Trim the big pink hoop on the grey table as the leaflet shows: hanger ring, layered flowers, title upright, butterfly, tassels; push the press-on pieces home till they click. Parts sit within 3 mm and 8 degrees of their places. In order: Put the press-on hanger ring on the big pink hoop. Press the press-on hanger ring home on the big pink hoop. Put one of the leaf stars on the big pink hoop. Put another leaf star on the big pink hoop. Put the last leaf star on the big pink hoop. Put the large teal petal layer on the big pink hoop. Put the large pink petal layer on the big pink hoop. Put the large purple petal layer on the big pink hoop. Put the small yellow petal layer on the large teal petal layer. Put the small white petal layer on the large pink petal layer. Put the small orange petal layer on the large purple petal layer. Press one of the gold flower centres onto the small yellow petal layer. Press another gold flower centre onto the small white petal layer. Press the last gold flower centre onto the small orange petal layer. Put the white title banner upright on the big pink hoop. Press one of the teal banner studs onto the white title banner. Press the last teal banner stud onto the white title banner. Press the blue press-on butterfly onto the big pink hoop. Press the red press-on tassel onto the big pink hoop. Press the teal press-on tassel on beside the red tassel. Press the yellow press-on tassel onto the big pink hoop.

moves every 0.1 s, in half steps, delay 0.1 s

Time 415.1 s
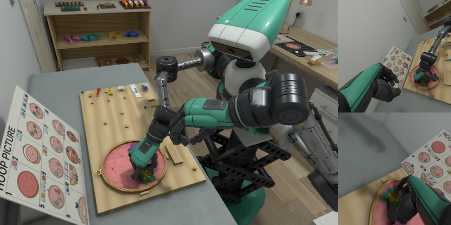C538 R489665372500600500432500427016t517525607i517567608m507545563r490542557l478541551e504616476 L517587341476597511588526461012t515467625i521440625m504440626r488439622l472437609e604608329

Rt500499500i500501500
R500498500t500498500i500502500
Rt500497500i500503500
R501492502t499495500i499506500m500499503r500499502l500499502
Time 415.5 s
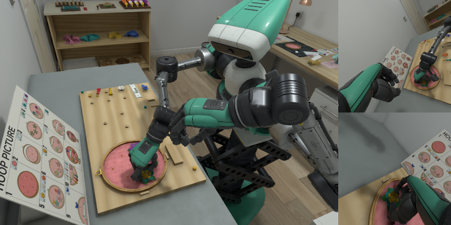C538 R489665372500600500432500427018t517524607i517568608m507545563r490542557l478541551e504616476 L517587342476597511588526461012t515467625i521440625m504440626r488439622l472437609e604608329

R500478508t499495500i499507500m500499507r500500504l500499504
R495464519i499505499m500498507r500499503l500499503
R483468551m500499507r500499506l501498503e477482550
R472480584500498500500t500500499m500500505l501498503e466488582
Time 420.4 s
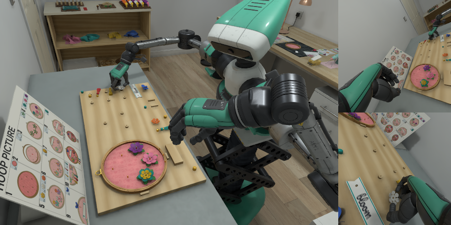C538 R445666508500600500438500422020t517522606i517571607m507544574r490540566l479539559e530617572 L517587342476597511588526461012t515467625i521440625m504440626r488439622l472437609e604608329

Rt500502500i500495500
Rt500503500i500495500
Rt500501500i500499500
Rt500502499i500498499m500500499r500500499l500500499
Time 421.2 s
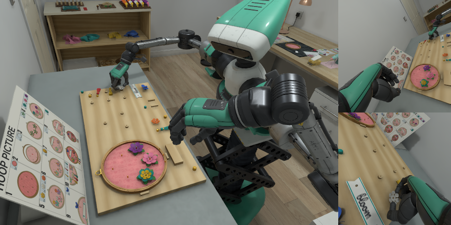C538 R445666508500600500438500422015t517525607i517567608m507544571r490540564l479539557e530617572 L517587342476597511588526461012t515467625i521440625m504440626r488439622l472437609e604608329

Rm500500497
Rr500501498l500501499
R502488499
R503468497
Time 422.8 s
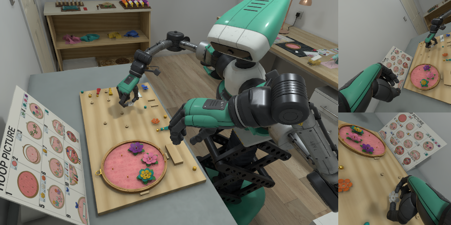C538 R464657459500600500436500423016t517524606i518566608m507544567r490542559l479541553e512615556 L517587342477597511588526461012t515467625i521440625m504440626r488439622l472437609e603608329

R541500397e454494424
R541500397e457492419
R541498397500502500500e461494411
R541500397r500500499e466498407
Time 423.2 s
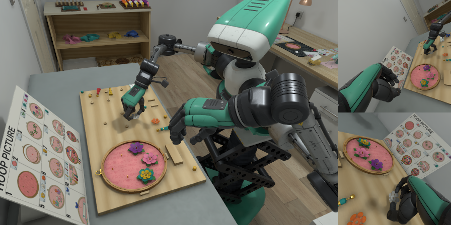C538 R473657437500600500436500423016t517524606i518566608m507544567r490542560l479541553e502615539 L517587342476597511588526461012t515467625i521440625m504440626r488439622l472437609e604608329

R541498397e473496404
R541500397e480496400
R541500397i500496498e489496400
R541498397e496496396
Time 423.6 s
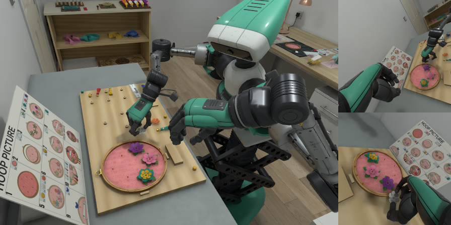C538 R482657414500600501435501424016t517524606i518566608m507544567r490542559l479541553e496614518 L517587342477597511588526461012t515467625i521440625m504440626r488439622l472437609e603609329

R539500407498502501500t499502499m500501499e504498406
R533506420t500503499m500501498r499501499l500501499e508502420
R523512442i501495498m500501498r499501498e509504442
R512520470500500500500t500504499i501494498m500500498l500501498
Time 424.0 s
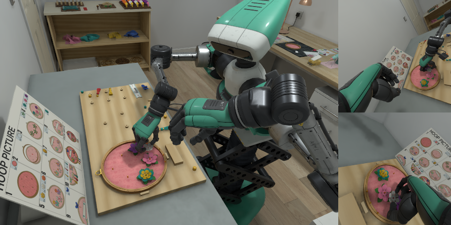C538 R490658394500600500435500424016t517525606i517566607m507544566r490542559l479541553e496613498 L517587341476597511588526461012t515467625i521440625m504440626r488439622l472437609e604608329

R502518490t499503499m500500498r500501498
Rt499501499i500496499m500500499r500500499
Rt499500499i500497499m500500501r500500501l500499501
Rm500500502r500499502
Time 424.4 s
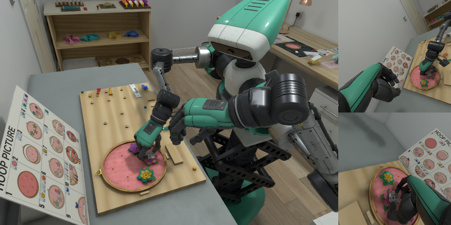C538 R491661390500600501435500424016t517525607i517566608m507545563r490543557l478542551e497615494 L517587342477597511588526461012t515467625i521440625m504440626r488439622l472437609e604608329

Rm500500502l501499502
Rt500501499m500500502
hold
hold
R500504500
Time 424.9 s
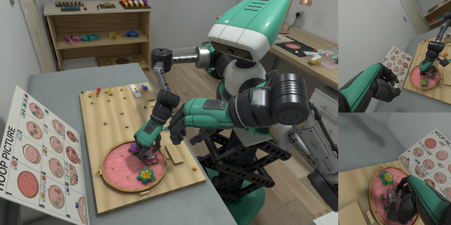C538 R491661390500600500435500424016t517524607i517566608m507545566r490542559l479541553e497615494 L517587342476597511588526461012t515467625i521440625m504440626r488439622l472437609e604608329

R500510500500502500500
R500516500
R500518500
hold
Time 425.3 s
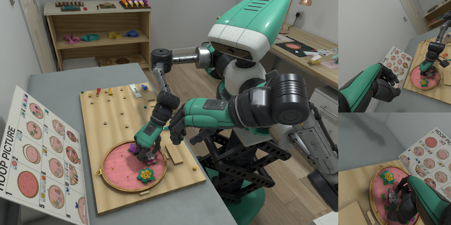C538 R491663390500600500434500425016t517524607i517566608m507545567r490542559l479541553e497616494 L517587342476597511588526461012t515467625i521440625m504440626r488439622l472437609e604608329

hold
hold
R500500500
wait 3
Ri500499499
R500500500t500499500i500499500
Ri500501500
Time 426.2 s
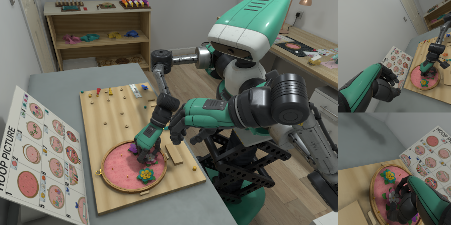C538 R491664390500600500434500425016t517524607i517566608m507545567r490542559l479541553e497617494 L517587342476597511588526461012t515467625i521440625m504440626r488439622l472437609e604608329

R500498500t500498500i500502500
Rt500497500i500503500
R501494502t499494500i499509500m500499503r500500502l500500502
R500480506t499496500m500499505l500500503
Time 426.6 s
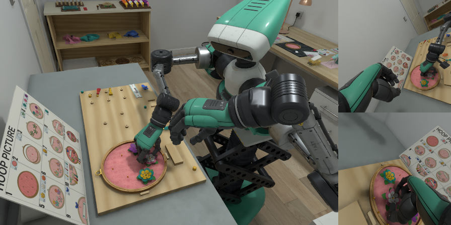C538 R491664390500600500434500425019t517522607i517568608m507545567r490542559l479541553e497617494 L517587342476597511588526461012t515467625i521440625m504440626r488439622l472437609e604608329

R500466515500496500500i499505500m500500505l500500503
R504468542500484500500m500500504r500500502l500500503
R505480569500472500500e489494584
R504490588500466500500m499500502r500500502e494500604
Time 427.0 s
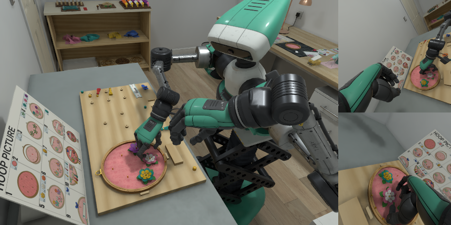C538 R491659394500600500438500422026t516518607i516575608m507544572r490542561l478540557e496615498 L517587341476597511588526461012t515467625i521440625m504440626r488439622l472437609e604608329

R503496592500464500500r500500502l500500501e502506604
R504498590500464498500m500500501r500500502e509508601
R506500588500466498500l500499501e516508599
R504498590500466498500r500499501
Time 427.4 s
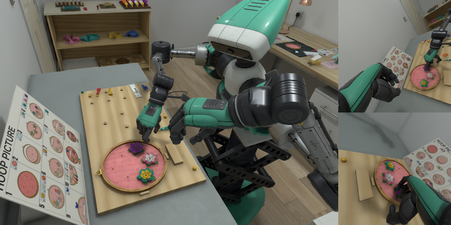C538 R492658413499600500459500409026t516518607i516575608m506544574r490542564l478540558e496615520 L517587342476597511588526461012t515467625i521440625m504440626r488439622l472437609e604608329

R504498590500464498500r500499501
R504500590500464498500l501499501
R504500588500466500500r500499501
R505502578502470500500
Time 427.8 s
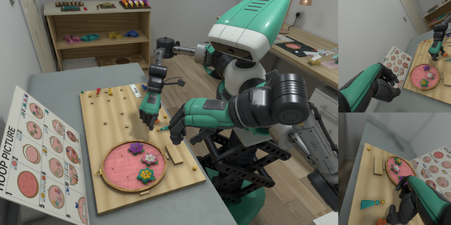C538 R493657431500600499484499401026t516518607i516575608m506544574r490541565l478539559e502617540 L517587342476597511588526461012t515467625i521440625m504440626r488439622l472437609e604608329

R504506563502474499500
R502512540500484498500
R499516520500492498500
R500512506
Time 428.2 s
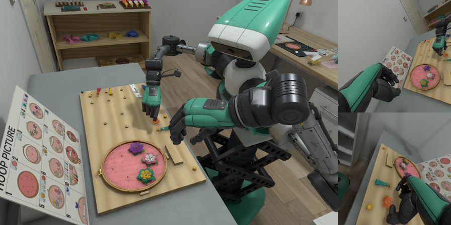C538 R494659445499600499501499400026t516518607i516575608m506544574r490540566l479539560e508619551 L517587342476597511588526461012t515467625i521440625m504440626r488439622l472437609e604608329

R500506502
hold
hold
hold
R500514498e500498500
